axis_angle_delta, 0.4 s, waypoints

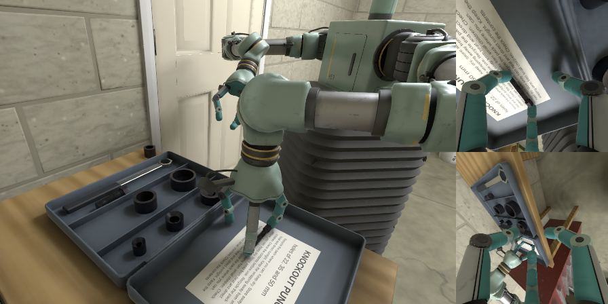R 461 104 885, 33 58 -74, -94 11 -33, 47, tips 0 -32 146, 27 16 146, -27 16 146. L 464 408 779, 0 0 -100, 71 -70 0, 76, tips 0 46 146, 41 -23 147, -40 -23 146. Camera 574 751 1116, -15 -88 -45, -99 14 5

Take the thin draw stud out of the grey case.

right position: -0.1 1.6 -0.8; gripper: 4.8; thumb: 0.0 0.0 0.0; index: 0.0 0.0 0.0; middle: 0.0 0.0 0.0
left position: 0.0 0.0 -0.1; gripper: 7.7; thumb: 0.0 0.7 0.0; index: -0.3 -0.3 -0.1; middle: 0.2 -0.2 -0.1
